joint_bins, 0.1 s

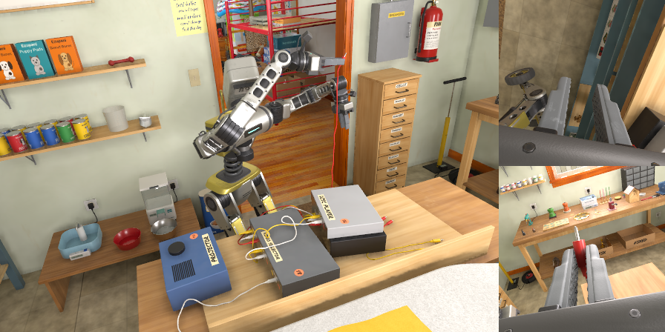R joints 119 19 -63 83 -99 52 30, 480 76 650, 62 77 -13, 78 -63 0, 10. L joints 83 87 -56 119 -84 107 -85, 342 398 272, 16 5 -99, 88 -45 12, 24. Torso joints 397. Base. Camera 1061 -994 897, -63 62 -47, 74 67 -10

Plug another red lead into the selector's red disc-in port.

131 123 130 111 134 129 114 0 128 129 128 128 128 128 128 57 128 128 128 128
